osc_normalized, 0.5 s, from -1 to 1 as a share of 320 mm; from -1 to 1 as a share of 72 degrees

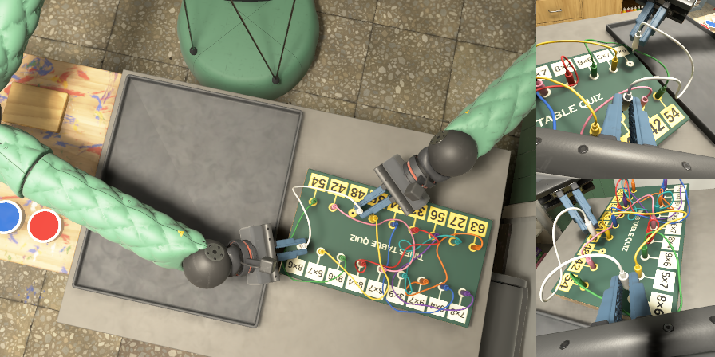R 811 146 112, -14 83 -54, 99 17 -1, 11. L 732 278 113, 47 -70 -55, -83 -56 0, 11. Base. Camera 801 86 1137, -13 0 -99, -1 100 0

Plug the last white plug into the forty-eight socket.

[0.000, 0.000, -0.042, 0.000, 0.000, 0.000, 1.00, 0.001, 0.002, -0.040, -0.006, -0.005, 0.006, 1.00, 0.000, 0.000, 0.001]
